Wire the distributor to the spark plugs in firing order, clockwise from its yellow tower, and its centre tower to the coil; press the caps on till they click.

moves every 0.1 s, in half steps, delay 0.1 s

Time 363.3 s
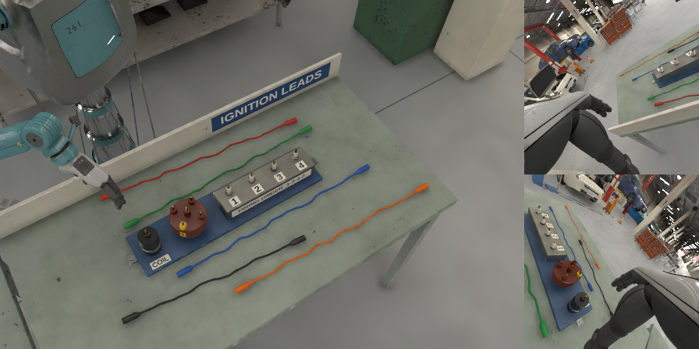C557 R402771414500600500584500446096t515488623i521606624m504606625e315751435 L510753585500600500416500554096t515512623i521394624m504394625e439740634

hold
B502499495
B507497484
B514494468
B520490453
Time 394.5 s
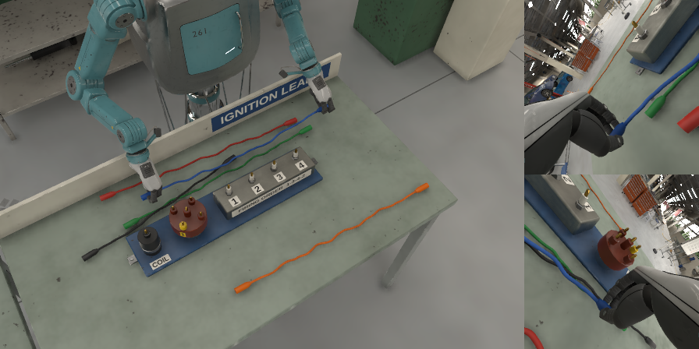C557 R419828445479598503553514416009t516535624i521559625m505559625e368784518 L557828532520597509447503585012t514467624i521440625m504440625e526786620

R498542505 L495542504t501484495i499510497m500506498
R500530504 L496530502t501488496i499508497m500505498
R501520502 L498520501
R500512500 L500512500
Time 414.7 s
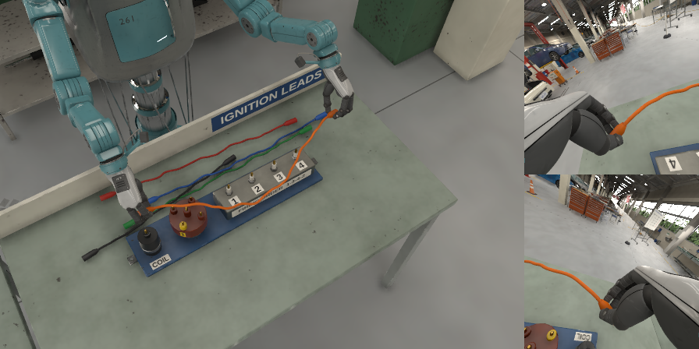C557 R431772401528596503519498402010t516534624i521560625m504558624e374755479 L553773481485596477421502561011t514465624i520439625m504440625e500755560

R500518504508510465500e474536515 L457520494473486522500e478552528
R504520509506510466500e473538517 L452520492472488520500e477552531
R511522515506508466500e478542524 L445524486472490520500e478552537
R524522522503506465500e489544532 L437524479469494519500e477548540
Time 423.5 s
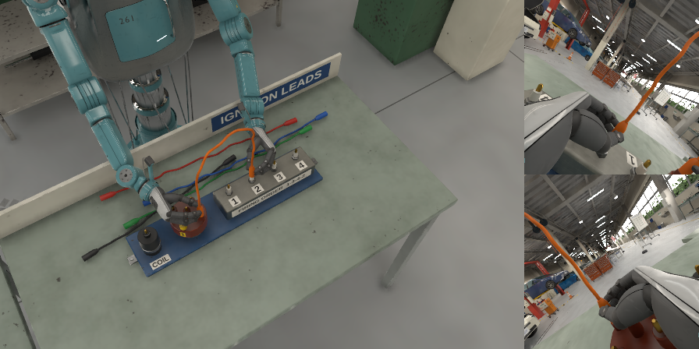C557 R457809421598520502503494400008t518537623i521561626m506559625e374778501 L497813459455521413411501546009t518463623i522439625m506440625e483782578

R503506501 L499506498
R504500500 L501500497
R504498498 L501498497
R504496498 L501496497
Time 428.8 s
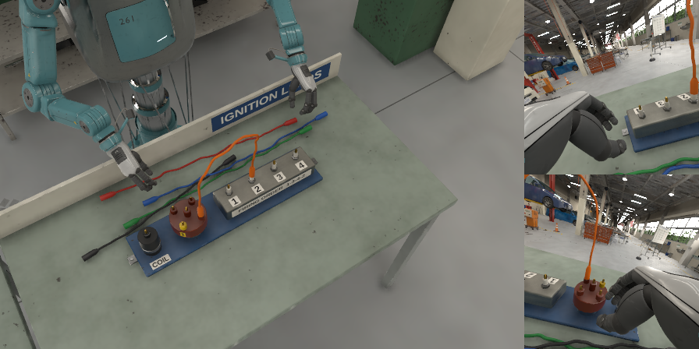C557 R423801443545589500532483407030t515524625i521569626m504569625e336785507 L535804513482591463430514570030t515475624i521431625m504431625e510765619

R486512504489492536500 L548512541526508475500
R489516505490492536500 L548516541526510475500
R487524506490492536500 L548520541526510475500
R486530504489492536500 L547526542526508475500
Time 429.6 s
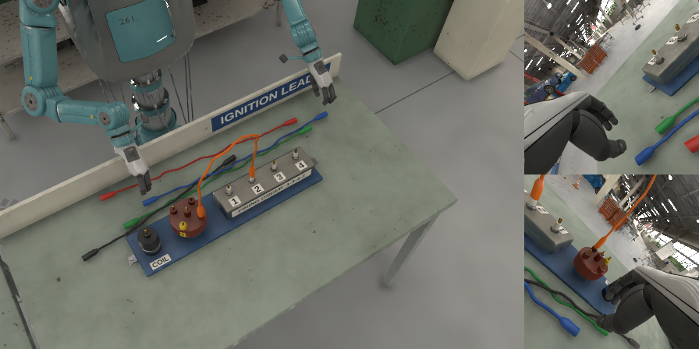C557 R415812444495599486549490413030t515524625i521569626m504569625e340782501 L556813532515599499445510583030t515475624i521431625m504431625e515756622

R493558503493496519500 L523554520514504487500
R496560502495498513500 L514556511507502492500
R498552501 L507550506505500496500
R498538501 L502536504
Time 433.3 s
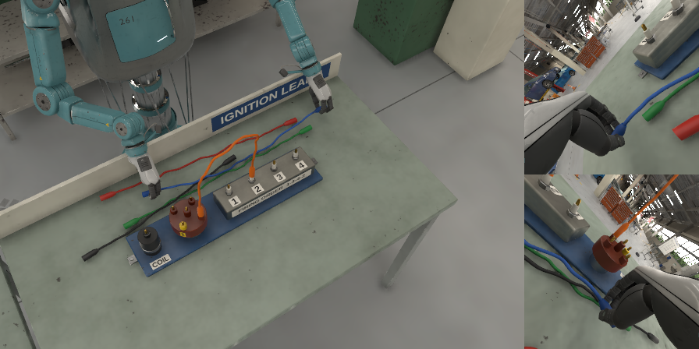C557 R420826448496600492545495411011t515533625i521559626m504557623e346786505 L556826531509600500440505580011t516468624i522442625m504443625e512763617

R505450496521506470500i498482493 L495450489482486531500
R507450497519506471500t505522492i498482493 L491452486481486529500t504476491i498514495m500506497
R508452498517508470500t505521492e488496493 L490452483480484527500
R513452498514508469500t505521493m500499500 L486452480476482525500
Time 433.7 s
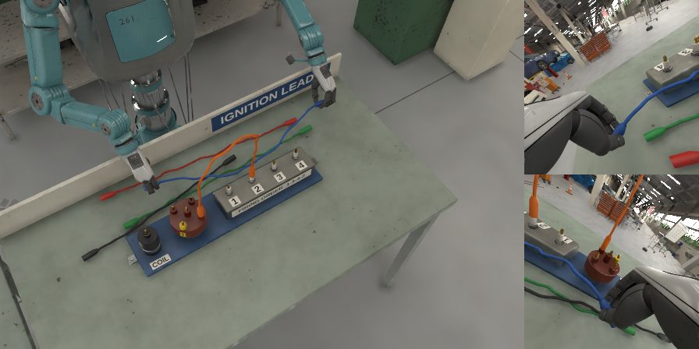C557 R423815448517598506540499409010t515533625i521560626m504558624e343785504 L553816528488598486431502572011t516468624i521441625m504443625e514759619

R514452498512508470500 L484452476475482521500
R516452497510510471500 L482452475474480519500t501477491i500516493
R517452499510512471500 L481452474474478519500e496500511
R517452499510510469500 L480452472474478519500
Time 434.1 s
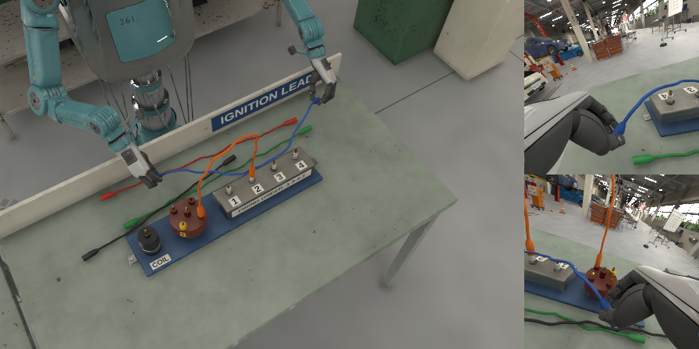C557 R426805447539591513534499406010t515533625i521560626m504558624e342785504 L549805523477591466421503561010t517467624i520441625m504443625e514759621

R517454499510510469500t504520493i499483493 L480452472474480519500t501476490
R518456500510510469500 L477456471474480519500
R523456502510510469500m501500500 L475456470473480517500
R532460507510510469500t504520493 L466462465472480516500
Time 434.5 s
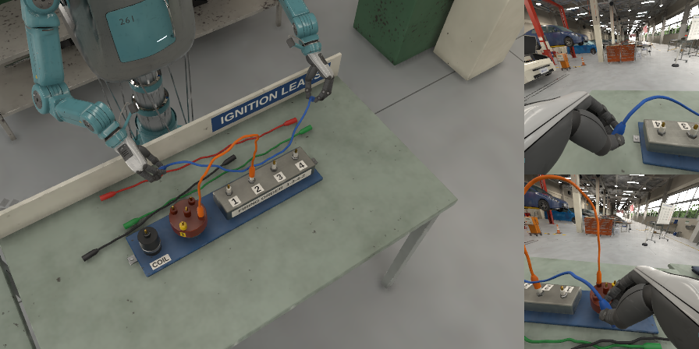C557 R431795447559579515526499404010t515533625i521560626m504558624e344786506 L545795516472579446412502548010t516467624i520440625m504443625e512761623

R541468512508512470500 L459468460470478512500
R553476519505512469500e532514531 L449476453471478509500
R564482523505512469500t504522492i499482493m499498500e525510524 L440482449470478507500t500476490i500517493
R569486525505510469500e521508517 L435484447468478507500
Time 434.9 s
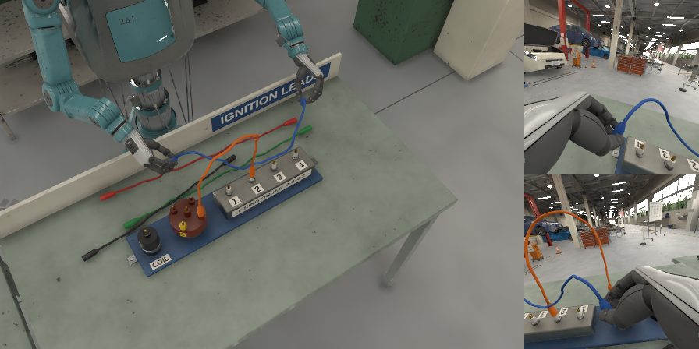C557 R441787450577563514518499402011t514533625i521560626m505559624e349789511 L535788506476563427406503533010t516467624i520440625m504443625e505771620

R570486526502510468500i499481493m500498500e523506516 L432486446468478507500t500475490i500518493m501507497
R571486528502512468500e526506518 L431488444468478507500t500476491i500517493m501507497
R571488528505512469500e533506522 L434488445469480506500
R563488525504510471500t505520493i499482493m500499500e538504524 L441488451473482504500e394540440
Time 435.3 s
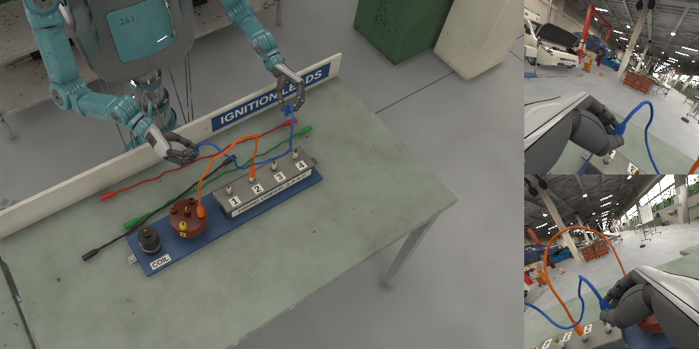C557 R457784456590543508510499400011t514533625i521559626m504559625e354790515 L522784494486543411401503517011t515467624i521441625m504442625e485787608

R554490521501508475500t505519493i499483493e536504525 L449490458477484502500e416524454
R541494516500506482500e527502520 L460494468483488501500e443512469
R527496509501504488500t504518494i498484494e519500511 L474496479487492502500e466506481
R513496505t504519494e509500505 L489498490e484502490
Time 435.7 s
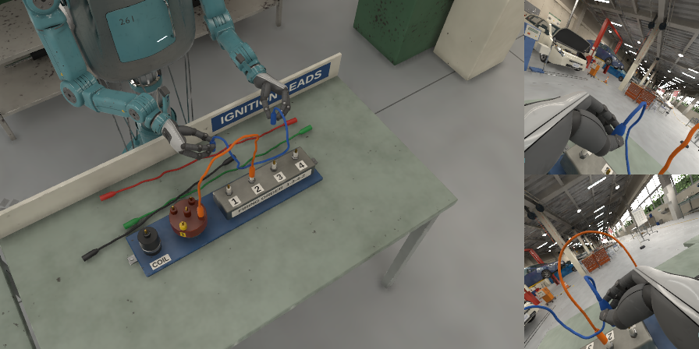C557 R467782459595529504505499400011t514533625i522559626m504559625e361791520 L513782486495530405400503507011t514467624i521441625m504442625e467793598

Rt505520493i498483493e504500503 Le495500498
hold
L500500500
hold
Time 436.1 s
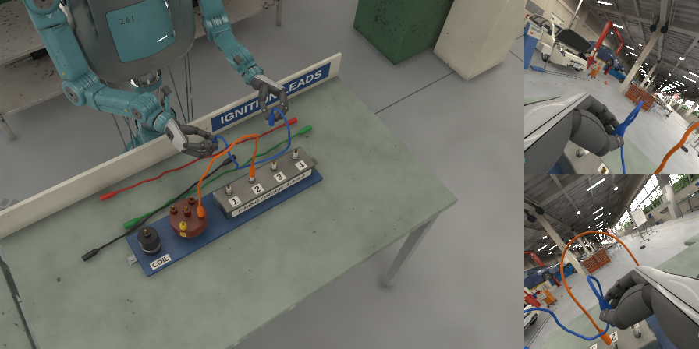C557 R468781460596527504504499400011t514533625i522559626m504559625e363791520 L512781485496528404400503505011t514467624i521441625m504442625e465793597

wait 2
B500497500
B500486500
B500471500
B500457500
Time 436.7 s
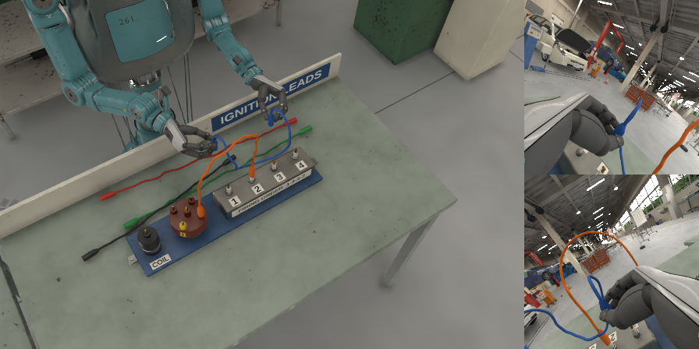C557 R467781459596528504504499400011t514533625i522559626m504559625e361791519 L510781484496528404400503505011t514467624i521441625m504442625e463793596

B500447500
B500442500
B499443500
B499448500
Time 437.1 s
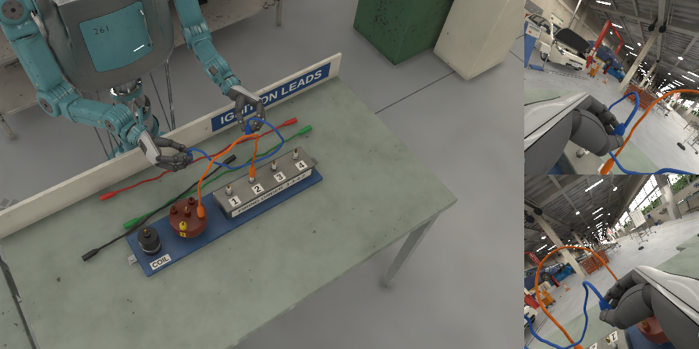C557 R448781447596527504504500400011t514533625i522559626m504559625e343791508 L491781472496528404400503505011t514467624i521441625m504442625e445793584

B500456500
B500469500
B500485500
hold
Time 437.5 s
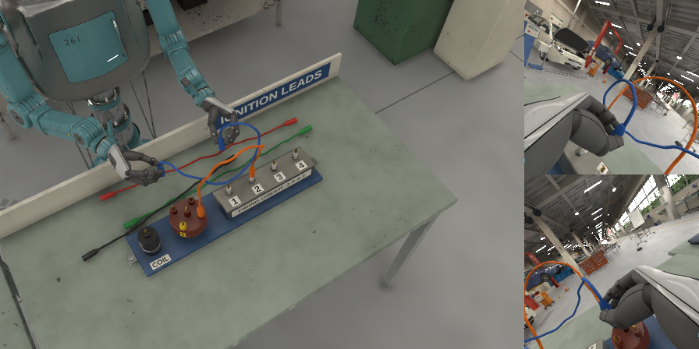C557 R431781437596527504504500400011t514533625i522559626m504559625e326791497 L474781462496528404400503505011t514468624i521442625m504442625e428793574

hold
hold
hold
Lt503475490i499515494
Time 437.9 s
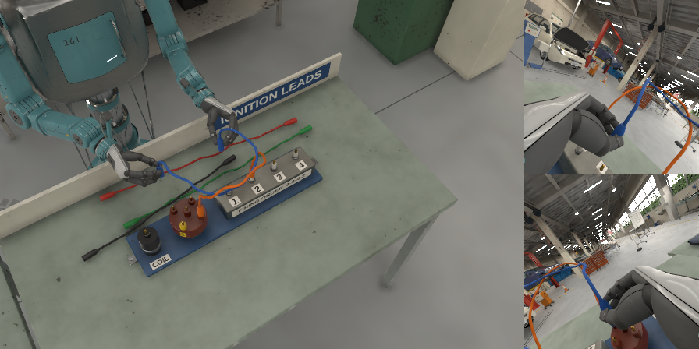C557 R432781437596527504504499400011t514533625i522559626m504559625e326791497 L475781462496528404400503505011t514468624i521442625m504442625e428793574

hold
hold
hold
hold
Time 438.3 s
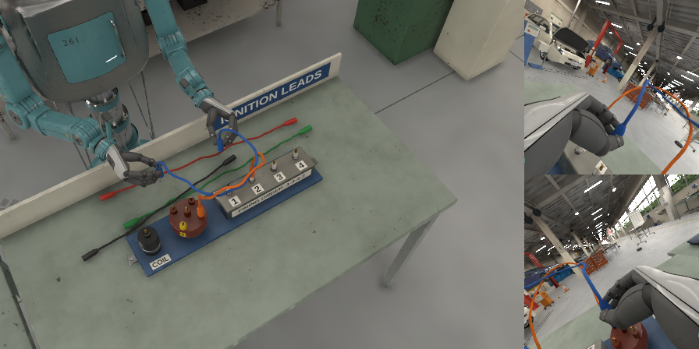C557 R431781437596527504504499400011t514533625i522559626m504559625e326791497 L474781462496528404400503505011t514467624i522442625m504442625e428793574

hold
R500502500 L500502500
R500510500 L500512500
R497520499 L497524499e503500507
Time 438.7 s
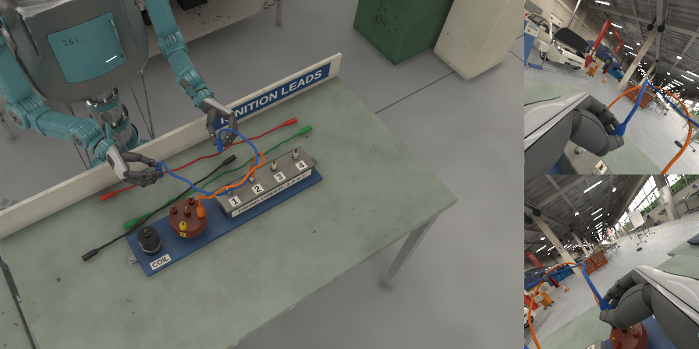C557 R431781437596527504504499400011t514533625i522559626m504559625e325791497 L474782462496528404400503505011t514467624i522442625m504442625e428793574

R498534496 L498542496e510500513
R502548490 L499556494e512498512
R511552477 L504558489e510498502
R520544462 L507552483e509498491
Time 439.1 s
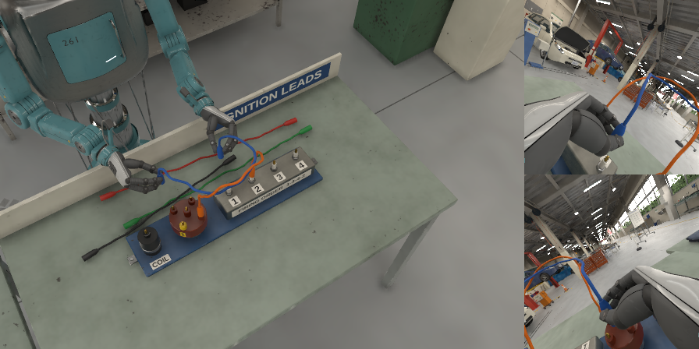C557 R431788436596527504504499400011t514533625i522559626m504559625e325791498 L474789461496528404400503505011t514467624i522442625m504442625e429793575

R532532442 L513538476e517494481
R542520429t506522492i498481492 L517522470e524490475
R545510428497500499500 L519512466e518490467
R542510436496500500500t506524491i497480491 L517512465501500497500e506492462
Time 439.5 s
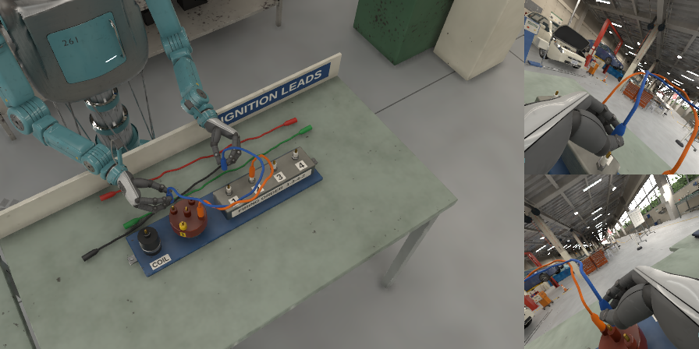C557 R439795422596527504504499400010t514533625i523559626m504559625e331786489 L477798455496528404400503505011t514467624i522442625m504442625e432792572

R532514451492500502500t506526490i496478490m500497499 L511516466500500496500e495494461
R522520467490502502500t507527489 L509522472500498496500e487496464
R512526483490502502500t507524491i498479491m500498499 L504526480
R505526496494500501500t506520493i494483493m500499500 L500528487501500497500
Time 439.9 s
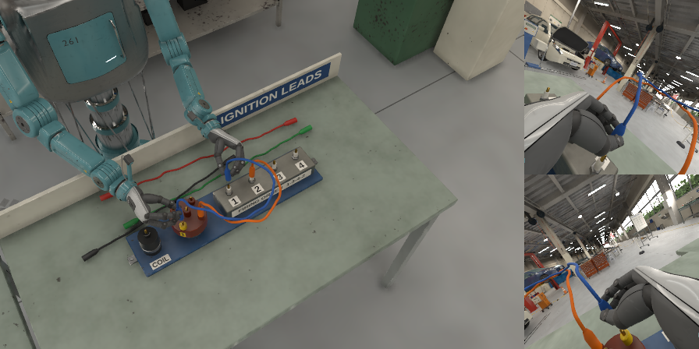C557 R445799413596528502504493400009t513534624i527556626m504559625e341778480 L479802449497528404400506504011t514467624i522442625m504442625e432790564

R500520500496500500500t507519493m500497499 L499522494
R498516501i491486494 L498516496
Rt509519494i496485494 L500508500
Rm500499500
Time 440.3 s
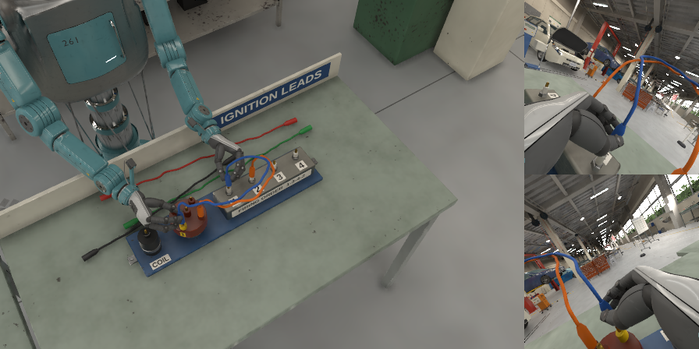C557 R445803413596528501504490401011t513533624i521558626m504559625e343777480 L479806447497528404400506505010t514467624i522442625m504442625e428790561

Lt504475490
hold
hold
Rt504519493m500501500
